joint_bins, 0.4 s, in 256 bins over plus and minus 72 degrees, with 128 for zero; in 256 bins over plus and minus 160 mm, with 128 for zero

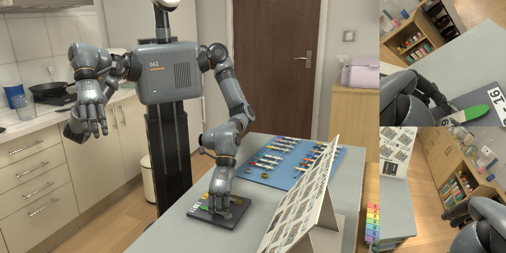R joints 19 38 9 138 41 -115 28, 480 -302 324, 0 1 -100, 100 0 0, 96, tips 17 -13 122, 29 106 123, 6 107 125, -18 107 121. L joints 28 16 -39 88 22 -61 15, 607 3 32, 1 -3 -100, -84 54 -2, 16, tips 17 -23 123, 25 -68 125, 6 -44 73, -13 -40 65. Torso joints 706. Base. Camera 1334 -259 596, -91 24 -34, 28 96 -7

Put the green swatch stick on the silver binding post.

128 128 128 128 128 128 128 255 128 128 128 128 128 128 128 128 128 128 128 128 128 129 129 131 129 125 128 52 128 129 128 128 128 128 128 128 129 128 128 129 128 128 128 128
